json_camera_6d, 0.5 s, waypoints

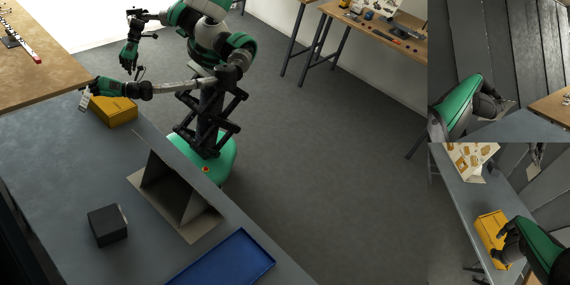R -405 -356 1822, -12 71 69, -26 65 -71, 14, tips 15 26 125, 15 67 126, 7 43 75, -10 40 66, -21 39 60. L -480 -217 1446, -83 12 54, 55 26 79, 0, tips 15 -37 123, 17 -48 125, 6 -45 65, -10 -42 58, -22 -41 52. Base. Camera 2059, 12 -71 -70
{"right": {"position": [-0.405, -0.356, 1.822], "rotation": [0.958, 0.266, -0.110, -0.262, 0.648, -0.715], "gripper": 0.014, "thumb": [0.015, 0.026, 0.125], "index": [0.015, 0.067, 0.126], "middle": [0.007, 0.043, 0.075], "ring": [-0.010, 0.040, 0.066], "little": [-0.021, 0.039, 0.060]}, "left": {"position": [-0.480, -0.217, 1.446], "rotation": [0.042, -0.959, 0.282, 0.552, 0.257, 0.793], "gripper": 0.000, "thumb": [0.015, -0.037, 0.123], "index": [0.017, -0.048, 0.125], "middle": [0.006, -0.045, 0.065], "ring": [-0.010, -0.042, 0.058], "little": [-0.022, -0.041, 0.052]}, "base": [0.000, 0.000, 0.000]}

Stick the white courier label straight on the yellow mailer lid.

{"right": {"position": [-0.405, -0.355, 1.821], "rotation": [0.958, 0.266, -0.110, -0.262, 0.649, -0.715], "gripper": 0.014, "thumb": [0.015, 0.026, 0.124], "index": [0.015, 0.067, 0.125], "middle": [0.007, 0.043, 0.075], "ring": [-0.010, 0.040, 0.066], "little": [-0.021, 0.039, 0.059]}, "left": {"position": [-0.480, -0.217, 1.446], "rotation": [0.043, -0.959, 0.281, 0.552, 0.257, 0.793], "gripper": 0.000, "thumb": [0.018, -0.042, 0.122], "index": [0.017, -0.046, 0.124], "middle": [0.006, -0.045, 0.064], "ring": [-0.010, -0.042, 0.058], "little": [-0.022, -0.041, 0.052]}, "base": [-0.002, -0.033, 0.016]}
